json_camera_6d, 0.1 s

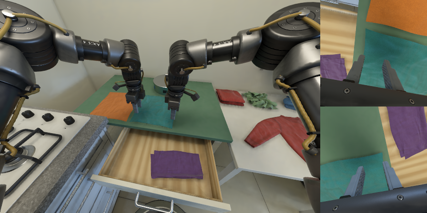R 68 38 544, 0 75 66, -22 64 -73, 38. L -121 8 581, -1 75 66, 21 -64 74, 38. Base. Head -1 41. Camera 1319, 0 -75 -66
{"right": {"position": [0.068, 0.038, 0.544], "rotation": [0.975, 0.144, -0.171, -0.224, 0.641, -0.734], "gripper": 0.038}, "left": {"position": [-0.121, 0.008, 0.581], "rotation": [-0.978, -0.144, 0.153, 0.210, -0.643, 0.736], "gripper": 0.038}, "base": [0.000, 0.000, 0.000], "head": [-0.021, 0.721]}

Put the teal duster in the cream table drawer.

{"right": {"position": [0.069, 0.038, 0.543], "rotation": [0.975, 0.146, -0.171, -0.224, 0.641, -0.734], "gripper": 0.038}, "left": {"position": [-0.120, 0.008, 0.581], "rotation": [-0.978, -0.144, 0.153, 0.210, -0.643, 0.737], "gripper": 0.038}, "base": [0.000, 0.000, 0.046], "head": [-0.022, 0.721]}
